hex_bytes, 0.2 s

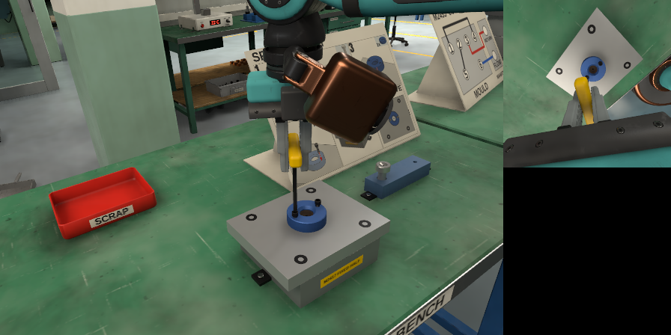R 42 242 451, 0 100 0, 100 0 -4, 15. Camera 422, -3 48 88, 100 7 0

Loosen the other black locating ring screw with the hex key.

8007FE804807805D42FF0
